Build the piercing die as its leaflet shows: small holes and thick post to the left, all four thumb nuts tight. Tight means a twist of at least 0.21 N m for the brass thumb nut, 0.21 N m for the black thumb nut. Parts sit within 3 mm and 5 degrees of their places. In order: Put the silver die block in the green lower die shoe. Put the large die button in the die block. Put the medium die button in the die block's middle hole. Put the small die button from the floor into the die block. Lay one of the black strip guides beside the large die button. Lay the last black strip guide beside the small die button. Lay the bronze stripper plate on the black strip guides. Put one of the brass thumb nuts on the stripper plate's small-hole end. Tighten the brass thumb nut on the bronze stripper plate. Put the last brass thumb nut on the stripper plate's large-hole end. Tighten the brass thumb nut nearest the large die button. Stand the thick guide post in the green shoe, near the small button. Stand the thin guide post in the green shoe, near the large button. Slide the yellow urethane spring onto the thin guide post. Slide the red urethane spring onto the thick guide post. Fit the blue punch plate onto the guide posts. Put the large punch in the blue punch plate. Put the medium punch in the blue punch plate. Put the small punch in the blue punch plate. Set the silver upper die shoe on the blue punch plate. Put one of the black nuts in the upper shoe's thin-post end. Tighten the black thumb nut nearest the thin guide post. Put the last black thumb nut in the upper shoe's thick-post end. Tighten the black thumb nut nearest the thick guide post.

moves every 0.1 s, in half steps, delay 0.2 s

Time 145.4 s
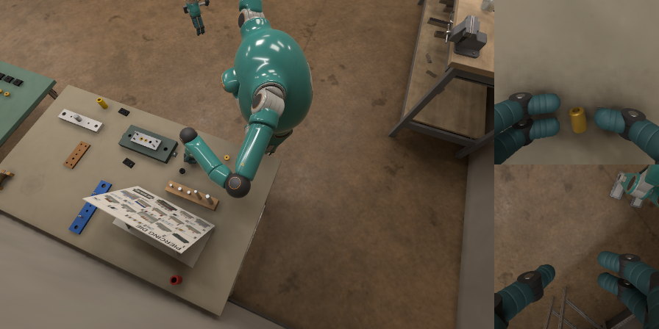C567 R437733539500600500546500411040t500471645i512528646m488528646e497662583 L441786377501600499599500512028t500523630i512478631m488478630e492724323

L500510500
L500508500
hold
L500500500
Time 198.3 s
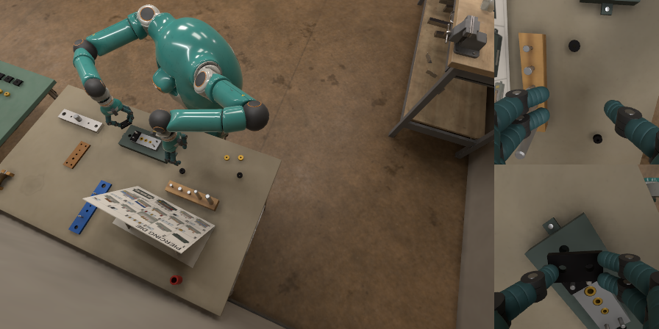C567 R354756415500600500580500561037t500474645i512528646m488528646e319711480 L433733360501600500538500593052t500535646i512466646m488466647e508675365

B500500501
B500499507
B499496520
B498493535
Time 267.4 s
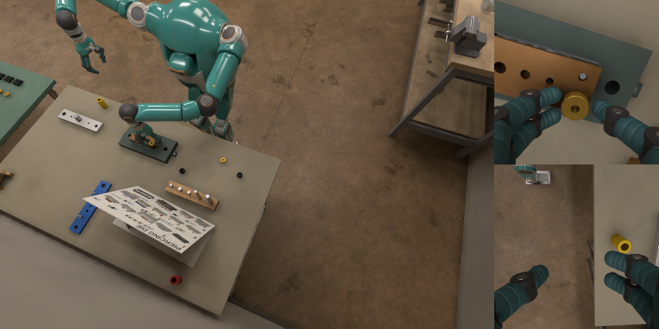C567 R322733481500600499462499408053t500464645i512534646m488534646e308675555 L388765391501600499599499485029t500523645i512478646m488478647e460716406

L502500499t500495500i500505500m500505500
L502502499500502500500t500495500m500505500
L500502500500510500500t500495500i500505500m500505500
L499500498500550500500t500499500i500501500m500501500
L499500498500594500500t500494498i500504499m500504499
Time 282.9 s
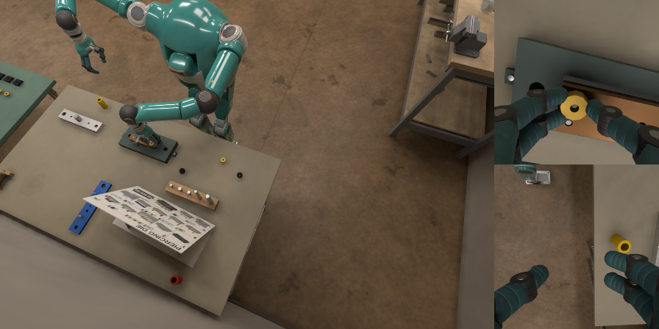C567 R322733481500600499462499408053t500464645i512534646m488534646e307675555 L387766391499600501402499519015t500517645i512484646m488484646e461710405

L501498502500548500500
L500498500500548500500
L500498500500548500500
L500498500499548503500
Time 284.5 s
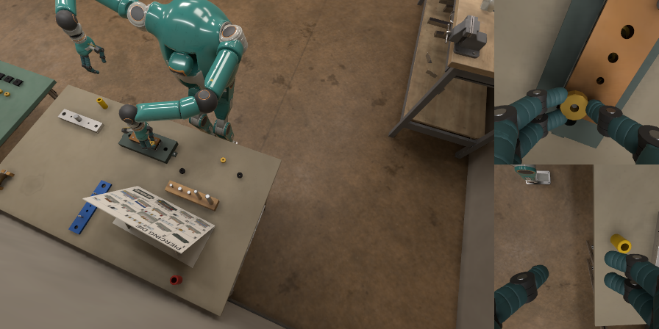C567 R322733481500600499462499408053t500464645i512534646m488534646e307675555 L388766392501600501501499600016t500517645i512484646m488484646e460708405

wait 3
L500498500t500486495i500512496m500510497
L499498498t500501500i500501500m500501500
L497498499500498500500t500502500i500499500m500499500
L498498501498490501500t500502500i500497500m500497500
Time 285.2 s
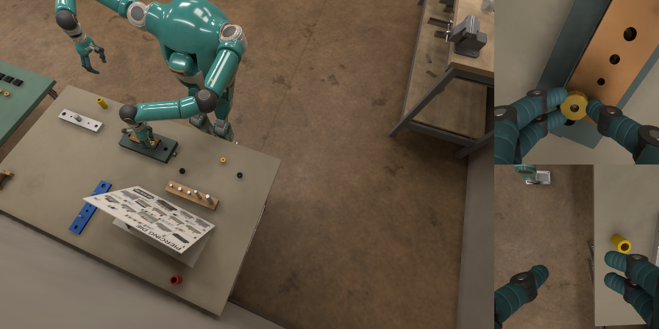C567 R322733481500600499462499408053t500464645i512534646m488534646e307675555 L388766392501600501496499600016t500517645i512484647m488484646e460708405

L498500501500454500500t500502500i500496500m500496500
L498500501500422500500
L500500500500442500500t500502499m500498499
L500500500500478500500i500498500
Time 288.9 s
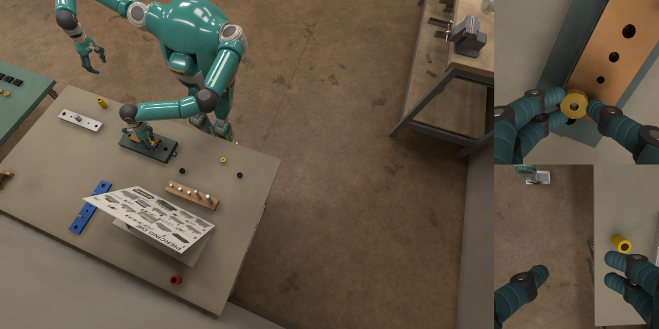C567 R322733481500600499462499408053t500464645i512534646m488534646e307675555 L388766392501600500498500600017t500517645i512481647m488485646e461708405

Lt500505500i500496500m500494500
Lm500493500
Lm500495500
Lm500498500
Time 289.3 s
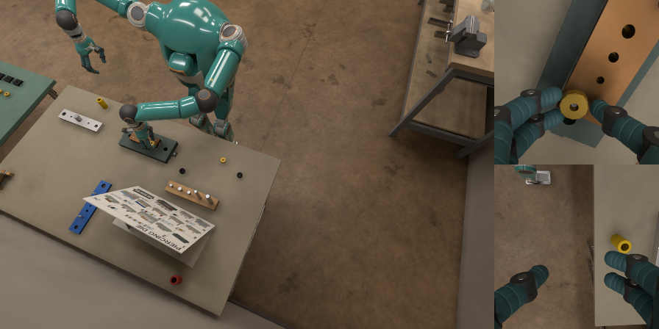C567 R322733481500600499462499408053t500464645i512534646m488534646e307675555 L388766392501600500498500600027t500522645i512477647m488480646e460708405

hold
L500496500
L500490500
L500480500
L500472500
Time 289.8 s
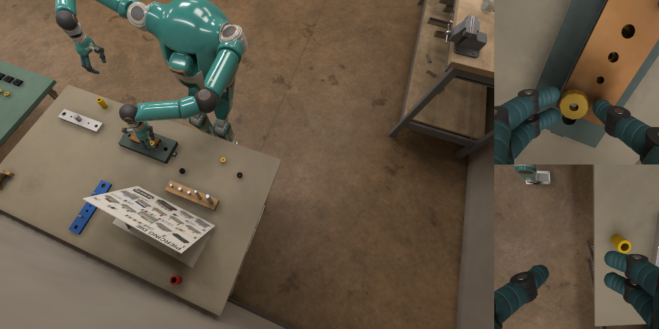C567 R322733481500600499462499408053t500464645i512534646m488534646e307675555 L388766392501600500498500600031t500524645i512476647m488476646e460708405

L500478500
hold
L500498500
hold
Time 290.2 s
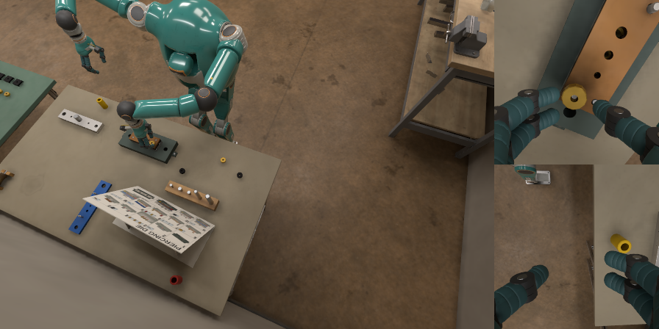C567 R322733481500600499462499408053t500464645i512534646m488534646e307675555 L388761392501600500498500600031t500524645i512476647m488476646e460705405

Lt500503500i500498499m500498500
L510492498500496500500t500504500i500497499m500497500
L526482496500490500500i500497500
L549480493500480500500
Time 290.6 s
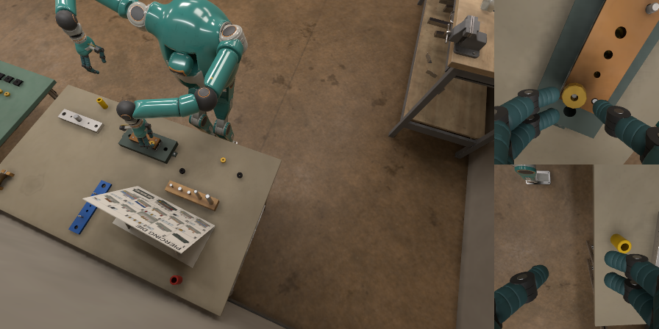C567 R322733481500600499462499408053t500464645i512534646m488534646e307675555 L388761392501600500498500600031t500525645i512476647m488476646e460705405

L573488487500470500500
L584494483500466500500
L584498483502464499500
L583502485502464499500
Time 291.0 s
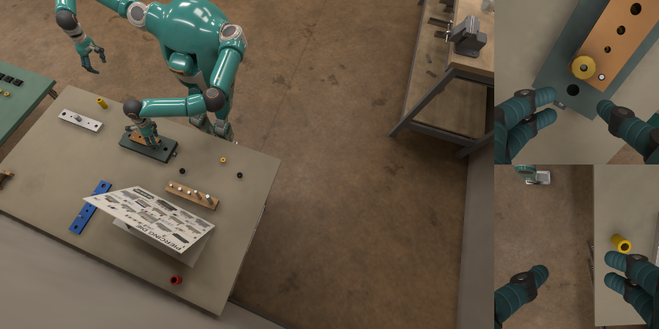C567 R322733481500600499462499408053t500464645i512534646m488534646e307675555 L398757390501600500484500599038t500528645i512473647m488473646e471703402

L583506485500464500500
L585508485500464500500
L585508485502464499500
L585510485502464499500
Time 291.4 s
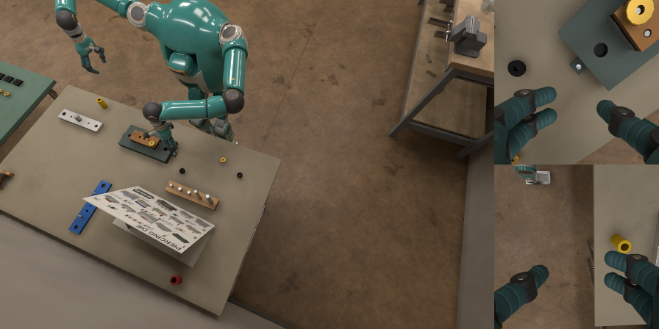C567 R322733481500600499462499408053t500464645i512534646m488534646e308675555 L417758387501600500457500590038t500528645i512473647m488473646e489703401

L584512483500464500500
L582512484500466500500
L585514485502466499500
L585518485502464499500
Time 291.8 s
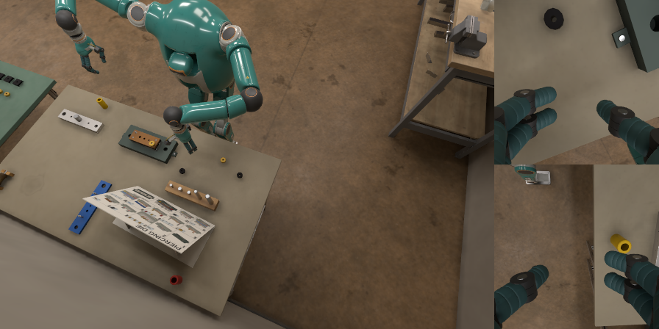C567 R322733481500600499462499408053t500464645i512534646m488534646e308675555 L435760383500600500434500575038t500528645i512473647m488473646e507704403

L582518484500464500500
L582520484500466500500
L585526485500466500500
L570530486500470500500
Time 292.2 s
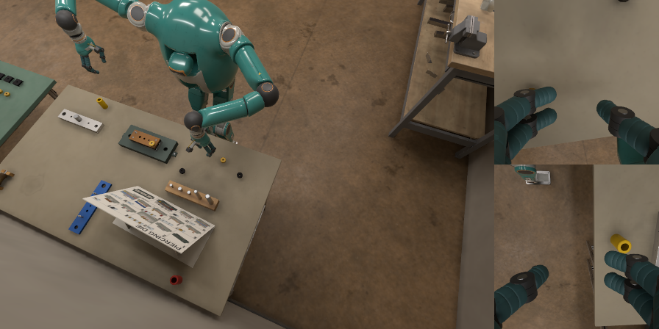C567 R322733481500600499462499408053t500464645i512534646m488534646e308675555 L454763380500600501416500555038t500528645i512473647m488473646e522703409

L552532489500478500500
L530524494500488500500
L512510497
hold
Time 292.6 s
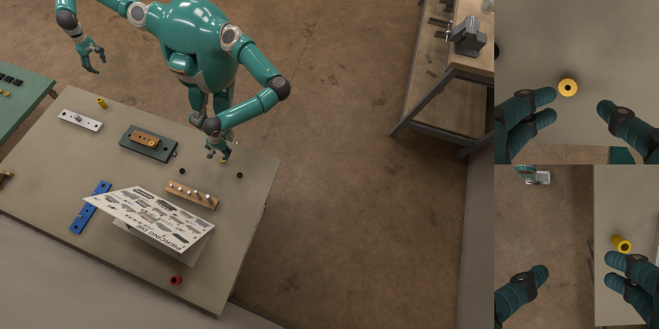C567 R322733481500600499462499408053t500464645i512534646m488534646e308675555 L468769377500600501407499537038t500528645i512473647m488473646e533703415

hold
L499522498499500498500
L499544498
L500550500
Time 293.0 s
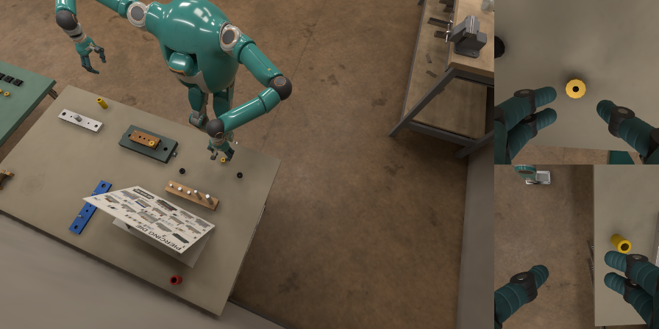C567 R322733481500600499462499408053t500464645i512534646m488534646e307675555 L471771377500600501406499533038t500528645i512473647m488473646e534703416

L500540500
L500528500
L500518500
L500510500
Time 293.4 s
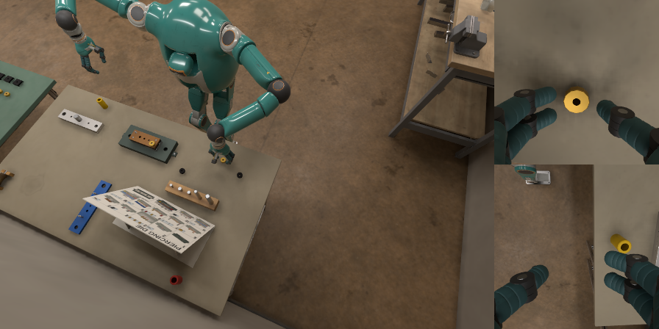C567 R322733481500600499462499408053t500464645i512534646m488534646e307675555 L471780377501600501406500533038t500528645i512473647m488473646e532708415

hold
hold
hold
Lt500496500i500505500m500505500
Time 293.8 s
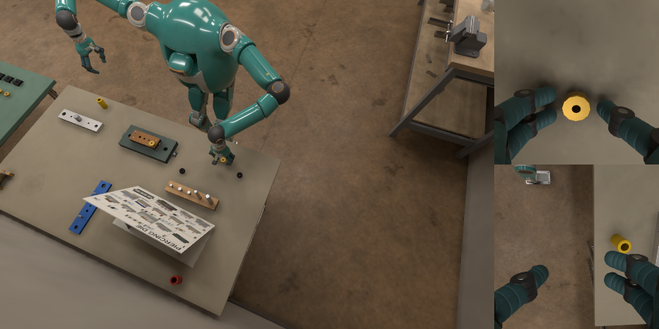C567 R322733481500600499462499408053t500464645i512534646m488534646e307675555 L471783377501600500406500533038t500528645i512473647m488473646e532709415

hold
Lt500496500i500505500
Lt500496500i500505500m500505500
Lt500496500i500505500m500504500
Lt500496500i500505500m500504500
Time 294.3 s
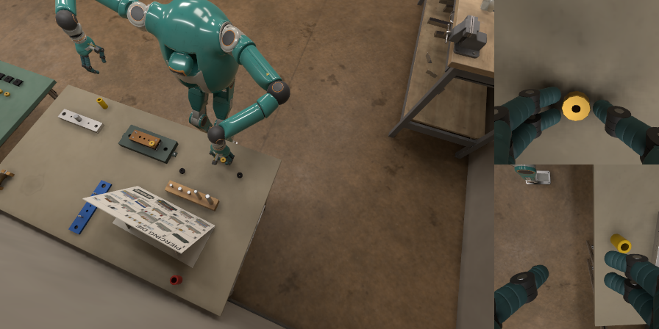C567 R322733481500600499462499408053t500464645i512534646m488534646e307675555 L471783377500600500406500533029t500524645i512477647m488478646e532709415

Lt500496500i500505500m500505500
Lt500496500i500505500
Lt500501500i500501500m500505500
Lt500498499i500502499m500501499
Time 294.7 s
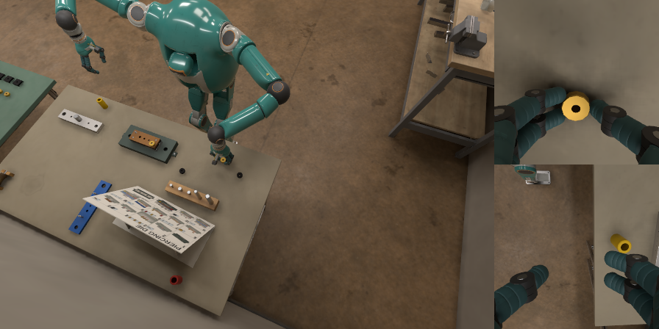C567 R322733481500600499462499408053t500464645i512534646m488534646e307675555 L471783377500600500406500533021t500520645i512482647m488482646e532709415

Lt500495498i500505498m500503499
Lt500492498
Lm500503499
Li500505498m500504498
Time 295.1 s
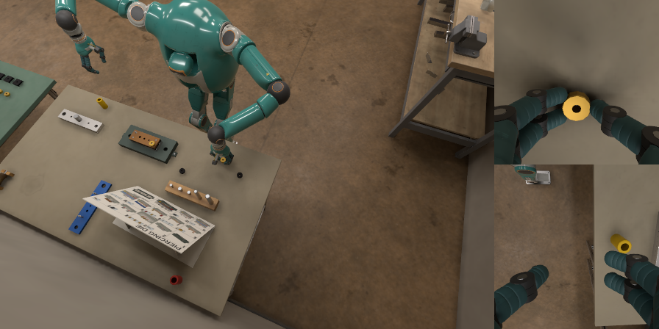C567 R322733481500600499462499408053t500464645i512534646m488534646e307675555 L471783377501600500406500533020t500521645i512483647m488484646e532709415

hold
hold
L500492500
L496482502500498500500
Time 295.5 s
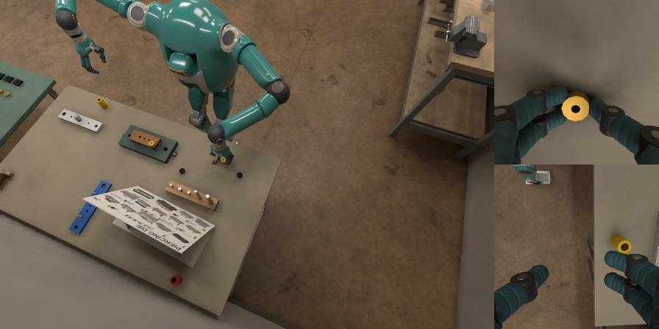C567 R322733481500600499462499408053t500464645i512534646m488534646e307675555 L471783377501600500406500533019t500519645i512483646m488483646e532709415

L488470507500486500500
L476464514500472500500e491482493
L456460525500452500500e479484487
L440460533500434500500e471492482
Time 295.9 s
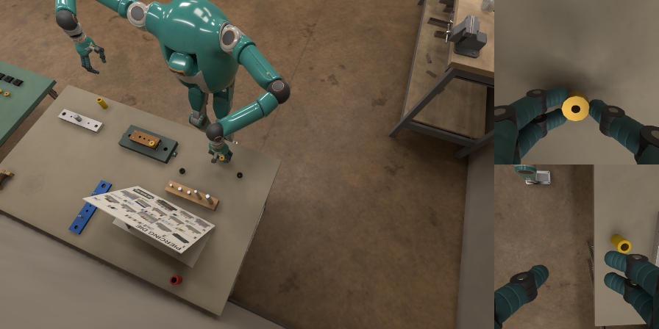C567 R322733481500600499462499408053t500464645i512534646m488534646e307675555 L469778378500600500403500526019t500519645i512483646m488483646e532708415

L433462536500426500500e463496478
L434468538502424499500e459498478
L435470536503424501500
L433474536501424502500
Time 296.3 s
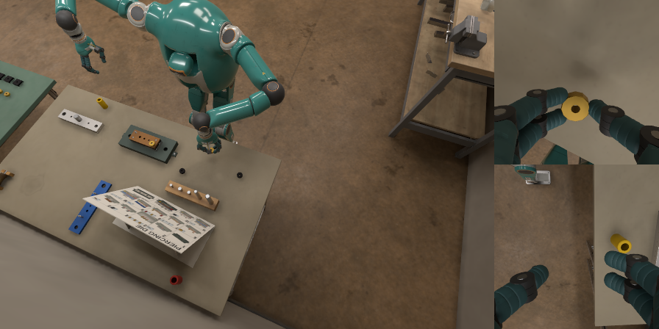C567 R322733481500600499462499408053t500464645i512534646m488534646e307675555 L456770385501600500403501477018t500519645i512484646m488483646e526705411

L434476538500424500500
L434474538502424499500
L434476538503424501500
L435480536501424502500
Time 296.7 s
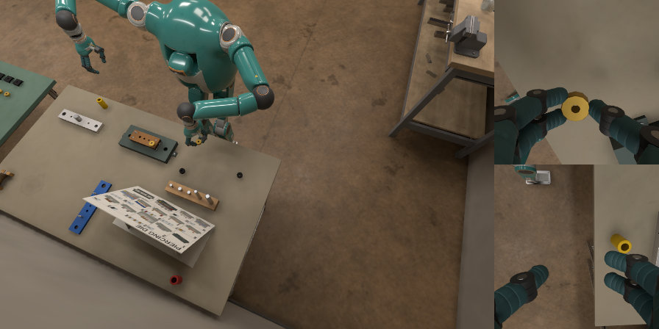C567 R322733481500600499462499408053t500464645i512534646m488534646e307675555 L441764393500600500431500428018t500519645i512484646m488483646e516705406

L435480536500426500500
L435480537502426499500
L434482538503424501500
L434484538501422502500e434488492
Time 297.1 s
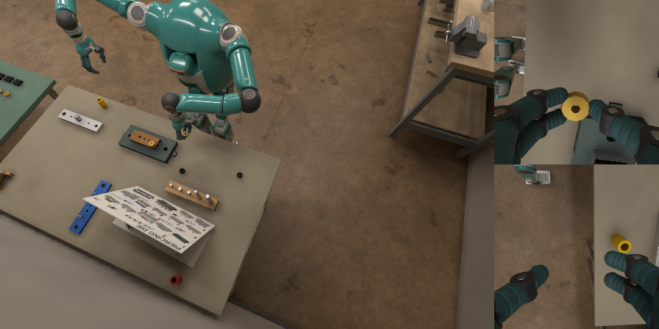C567 R322733481500600499462499408053t500464645i512534646m488534646e307675555 L427759401500600500480500402018t500519645i512484646m488483646e503705403

L435484536500424500500
L435486536500424500500
L434490538500424500500
L437496537501428502500
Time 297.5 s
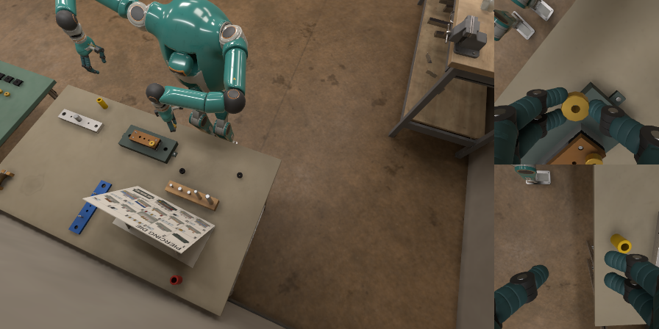C567 R322733481500600499462499408053t500464645i512534646m488534646e307675555 L412756409500600500537500407018t500519645i512484646m488483646e488703401

L448504530501440502500
L463510520500456500500
L480510510500476500500
L494504502501492502500
